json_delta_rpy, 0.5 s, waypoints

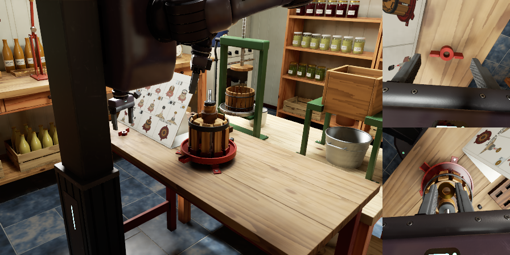R 309 -10 268, -14 15 -98, 71 71 1, 29. L 256 351 51, 0 0 -100, -98 -18 0, 84. Base. Camera -487 -757 564, 67 64 -38, 69 -73 1

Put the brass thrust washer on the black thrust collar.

{"right": {"position": {"x": 34.6, "y": -40.2, "z": 34.2}, "rotation": {"roll": -0.2, "pitch": 0.1, "yaw": 0.1}, "grip": 0.00}, "left": {"position": {"x": 0.4, "y": 0.0, "z": 0.1}, "rotation": {"roll": 0.0, "pitch": -0.1, "yaw": 0.0}}, "base": {"forward": -0.1, "left": 0.1, "turn_left": 0.0}}
